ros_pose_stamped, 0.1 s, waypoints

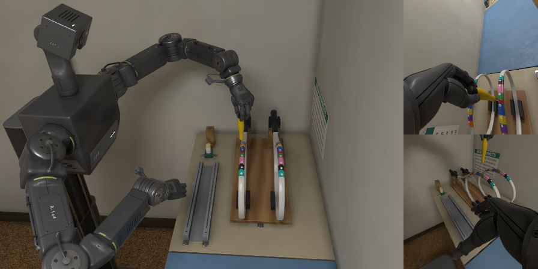R 314 -21 289, -44 41 -80, 74 67 -6, 81, tips 13 -10 103, 18 89 104, 3 90 105, -11 90 102, -24 88 86. L 528 240 430, 3 3 -100, -67 75 0, 10, tips 14 -27 104, 20 -50 105, 6 -49 104, -9 -36 47, -18 -35 43. Base. Camera 683 -836 1097, -23 80 -56, 97 22 -8
right_pose: {position: {x: 0.3141, y: -0.0209, z: 0.2886}, orientation: {x: -0.391, y: -0.865, z: -0.102, w: 0.298}}
right_gripper: {position: 0.0806}
right_thumb: {thumb_x: 0.0126, thumb_y: -0.0104, thumb_z: 0.1033}
right_index: {index_x: 0.0177, index_y: 0.0890, index_z: 0.1043}
right_middle: {middle_x: 0.0033, middle_y: 0.0896, middle_z: 0.1053}
right_ring: {ring_x: -0.0105, ring_y: 0.0899, ring_z: 0.1022}
right_little: {little_x: -0.0237, little_y: 0.0879, little_z: 0.0857}
left_pose: {position: {x: 0.5285, y: 0.2403, z: 0.4304}, orientation: {x: -0.356, y: 0.934, z: 0.010, w: 0.020}}
left_gripper: {position: 0.0103}
left_thumb: {thumb_x: 0.0138, thumb_y: -0.0267, thumb_z: 0.1044}
left_index: {index_x: 0.0199, index_y: -0.0501, index_z: 0.1048}
left_middle: {middle_x: 0.0058, middle_y: -0.0491, middle_z: 0.1045}
left_ring: {ring_x: -0.0088, ring_y: -0.0360, ring_z: 0.0470}
left_little: {little_x: -0.0182, little_y: -0.0347, little_z: 0.0429}
base: {forward: 0.0000, left: 0.0000, turn_left: 0.000}

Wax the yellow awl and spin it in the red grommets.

right_pose: {position: {x: 0.3162, y: -0.0216, z: 0.2881}, orientation: {x: -0.391, y: -0.864, z: -0.102, w: 0.299}}
right_ring: {ring_x: -0.0106, ring_y: 0.0899, ring_z: 0.1022}
left_pose: {position: {x: 0.5326, y: 0.2406, z: 0.4266}, orientation: {x: -0.181, y: 0.983, z: -0.007, w: 0.024}}
left_gripper: {position: 0.0000}
left_thumb: {thumb_x: 0.0159, thumb_y: -0.0449, thumb_z: 0.0982}
left_index: {index_x: 0.0187, index_y: -0.0425, index_z: 0.1016}
left_middle: {middle_x: 0.0049, middle_y: -0.0394, middle_z: 0.0999}
left_ring: {ring_x: -0.0090, ring_y: -0.0362, ring_z: 0.0467}
left_little: {little_x: -0.0174, little_y: -0.0334, little_z: 0.0441}
base: {forward: -0.0003, left: -0.0001, turn_left: 0.000}
